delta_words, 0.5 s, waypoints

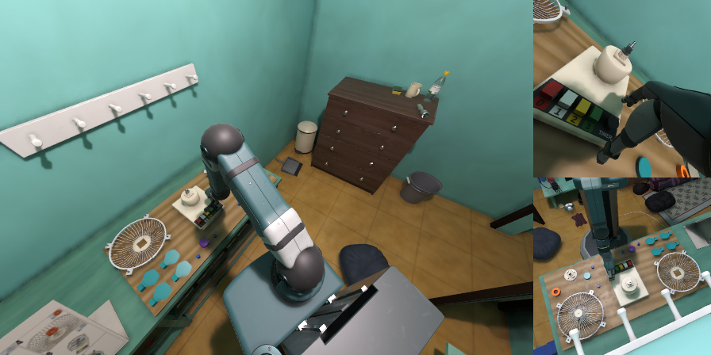R -274 810 508, 2 100 2, -68 0 73, 96, tips 15 -12 123, 21 102 126, 4 104 125. Base. Camera 1666, 0 77 64, 100 0 0

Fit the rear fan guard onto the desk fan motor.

R left 49 up 14 near 60 tipaway 3 ccw 8 tipleft 4 close 34t500524501i501485500m500478500 B500500500
